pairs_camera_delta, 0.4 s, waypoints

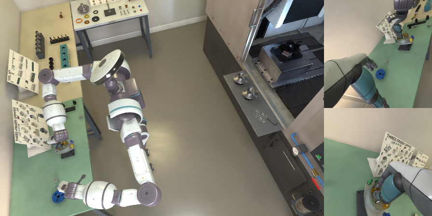R -800 298 1827, 6 54 84, -95 -24 22, 0, tips 22 44 152, 24 69 154, 9 56 79. L -595 543 1552, 4 54 84, 95 24 -20, 119, tips 21 14 151, 30 -130 153, 6 -130 154. Base. Camera 1805, -5 -53 -84

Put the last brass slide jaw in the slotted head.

R: position x=+0 y=-1 z=+0 rotation rx=+0.1 ry=+0.1 rz=-0.1 thumb thumb_x=+0 thumb_y=-1 thumb_z=+0 index index_x=+0 index_y=+1 index_z=+0 middle middle_x=+0 middle_y=+0 middle_z=+0 | L: position x=-35 y=+8 z=+10 rotation rx=+0.5 ry=+5.6 rz=+9.2 grip=-6 thumb thumb_x=+0 thumb_y=-5 thumb_z=+1 index index_x=+0 index_y=+4 index_z=+1 middle middle_x=+0 middle_y=+4 middle_z=+0 | base forward=+0 left=+0 turn_left=+0.0
